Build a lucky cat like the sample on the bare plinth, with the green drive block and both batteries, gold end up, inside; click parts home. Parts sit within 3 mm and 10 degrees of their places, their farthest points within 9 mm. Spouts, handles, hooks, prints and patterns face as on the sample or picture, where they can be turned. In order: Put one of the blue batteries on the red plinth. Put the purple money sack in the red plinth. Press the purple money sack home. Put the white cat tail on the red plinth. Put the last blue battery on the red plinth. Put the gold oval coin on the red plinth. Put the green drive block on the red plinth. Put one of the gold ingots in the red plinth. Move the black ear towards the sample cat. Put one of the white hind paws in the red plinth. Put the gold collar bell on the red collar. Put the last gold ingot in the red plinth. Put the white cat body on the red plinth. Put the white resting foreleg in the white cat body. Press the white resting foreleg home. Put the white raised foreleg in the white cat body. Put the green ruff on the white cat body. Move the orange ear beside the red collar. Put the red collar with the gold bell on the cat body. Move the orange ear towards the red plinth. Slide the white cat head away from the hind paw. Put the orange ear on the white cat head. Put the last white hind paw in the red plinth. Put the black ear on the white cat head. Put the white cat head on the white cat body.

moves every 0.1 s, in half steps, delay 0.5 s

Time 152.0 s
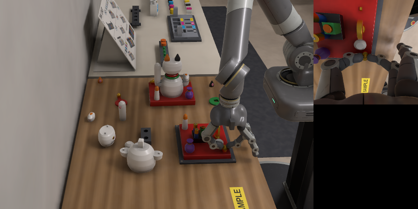C533 R556717519502600503600498505010t500481658i530595676m500514661r470594676e577591594

hold
hold
R502510502t500509496m500485493
R502498502t500500501m500499500
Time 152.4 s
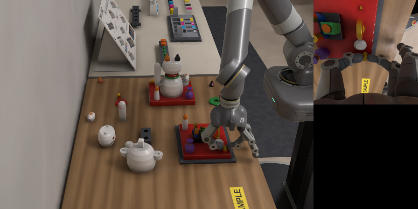C533 R556718519501600502600499505010t500481657i530595676m500514659r470595676e576591594

R500496502t500498500m500501500
Rt500497499m500503499
R500498502t500496499m500505500
R500496500t500491500i500512494m500511500r500512494
R500482500t500493501i500516491m500510501r500520489
R496464499500502500500i500522488r500518490
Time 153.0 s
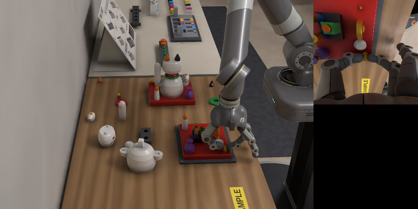C533 R556718519501600502600499505010t500481657i530594676m500514660r470594676e577591594

R479454497500510500500i500515490r500515490
R454452493500522500500i500512492r500512491
R427456487500548498500i500507494m500501500r500510492
R409464483498572498500i500505496
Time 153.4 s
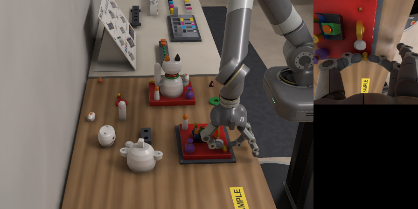C533 R556717519502600503600498505019t500477657i530596675m500519659r470596675e577591594

R398472483498582500500i500505496r500503497
R396474481500584500500i500503497
R396474481498586500500r500501499
R396476481498586502500i500503497
